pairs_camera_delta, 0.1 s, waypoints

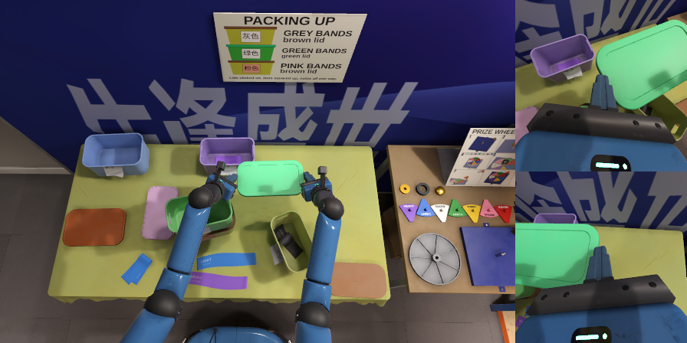R 177 18 1239, -20 -43 88, 96 -25 10, 0. L -86 24 1238, 38 -27 89, 84 50 -20, 0. Base. Camera 2247, 0 -38 -93

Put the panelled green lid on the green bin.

R: position x=-5 y=+1 z=+1 rotation rx=-0.2 ry=-0.2 rz=+0.1 grip=+1 | L: position x=+3 y=-1 z=-1 rotation rx=+0.1 ry=+0.6 rz=+0.1 | base forward=-11 left=+13 turn_left=+0.2
